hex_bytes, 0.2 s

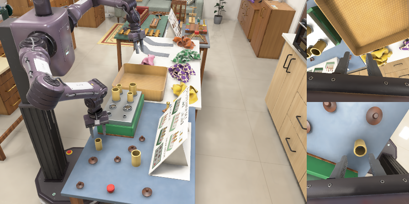R -253 842 894, 0 100 0, -93 0 -37, 48. L -68 630 1449, 20 96 -17, 65 0 76, 36. Base. Camera 937, 2 58 81, 100 -3 0

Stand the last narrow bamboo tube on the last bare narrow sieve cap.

85886086580080080090F7FE7FC7FE800800800ABC800800800
